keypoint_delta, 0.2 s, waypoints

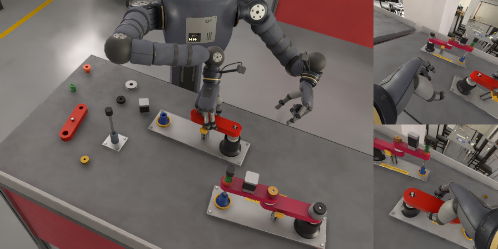R 149 947 815, 26 96 -13, -42 0 -91, 41, tips 16 19 124, 24 75 125, 7 75 125, -10 43 56, -22 42 51. L 396 935 848, -71 65 -27, -35 0 94, 40, tips 15 -9 124, 15 -84 126, 6 -43 74, -10 -40 66, -21 -39 59. Base. Camera 1077, 4 77 64, 100 -5 0

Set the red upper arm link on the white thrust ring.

R500504501493500487506500514t505541484i497477494m499479493r500499500l501499501 L500500500498500505501500496t500500500i500500500m500500499r500500500l500499500 B500500500
